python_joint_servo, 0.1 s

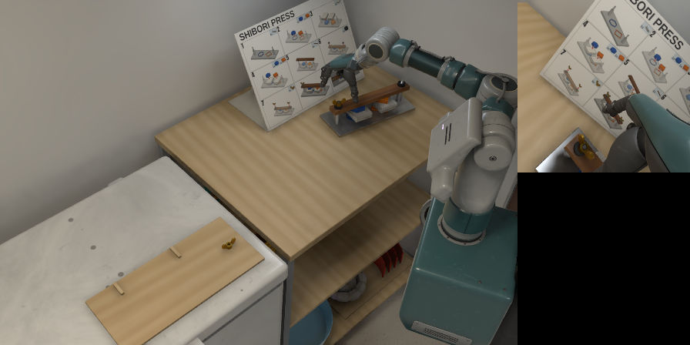R joints 96 99 -93 84 85 -55 7, 440 -634 121, 2 0 -100, 94 -35 1, 96, tips 15 -12 123, 23 102 125, 6 106 125, -10 40 66, -22 38 60. Torso joints 657. Base. Camera 117 753 1179, 27 -66 -70, -92 -38 0
arm.servo_j([1.668, 1.720, -1.618, 1.460, 1.477, -0.959, 0.124])
arm.gripper.move(0.096)
arm.move_thumb(0.015, -0.012, 0.123)
arm.move_index(0.023, 0.102, 0.125)
arm.move_middle(0.006, 0.106, 0.125)
arm.move_ring(-0.010, 0.040, 0.066)
arm.move_little(-0.022, 0.038, 0.060)
torso.move(0.657)
base.move(0.000, 0.000, 0.000)

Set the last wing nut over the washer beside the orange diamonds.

arm.servo_j([1.668, 1.719, -1.616, 1.462, 1.476, -0.962, 0.126])
arm.move_thumb(0.015, -0.006, 0.125)
arm.move_index(0.024, 0.102, 0.125)
arm.move_middle(0.006, 0.103, 0.126)
arm.move_little(-0.021, 0.039, 0.060)
